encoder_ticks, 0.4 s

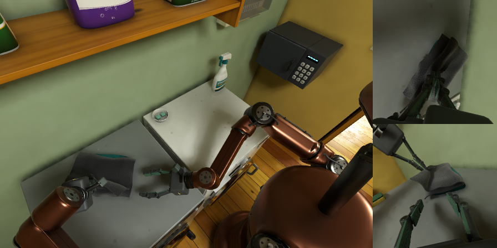R joints 126 14 -94 99 29 -54 102, 600 398 74, 62 67 -41, 73 -68 0, 73. L joints 90 98 -61 62 -64 81 -124, 711 562 115, 45 -22 -86, 79 -34 50, 2. Torso joints 155. Camera 330 475 842, 42 -43 -80, -65 -76 7
3486,2208,983,3175,2379,1439,3212,73,3073,3160,1353,2758,1316,2966,638,2,155

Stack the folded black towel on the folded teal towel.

3486,2208,983,3175,2380,1438,3212,73,2985,3212,1357,2750,1453,2943,441,0,155
